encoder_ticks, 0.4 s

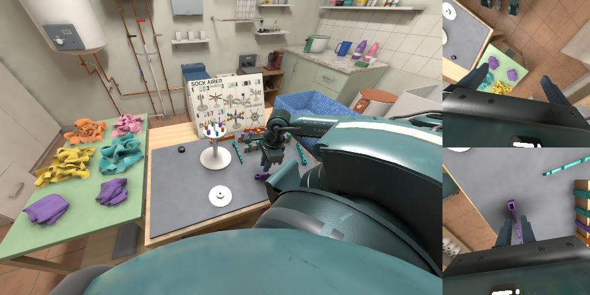R joints 108 109 -125 129 -106 80 -32, 250 -430 84, 0 0 -100, 82 -57 0, 20. L joints -26 142 60 87 -44 108 -137, 387 228 506, 0 0 -100, 0 100 0, 110. Torso joints 442. Base. Head -42 44. Camera 90 -55 543, 54 -48 -69, -67 -74 0
3277,3289,628,3515,844,2961,1686,20,1753,3658,2729,3038,1551,3271,484,110,442,0,0,2048,1571,2549

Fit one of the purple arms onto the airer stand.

3257,3283,634,3514,840,2945,1691,20,1753,3658,2729,3039,1551,3271,484,110,442,0,0,2048,1572,2548
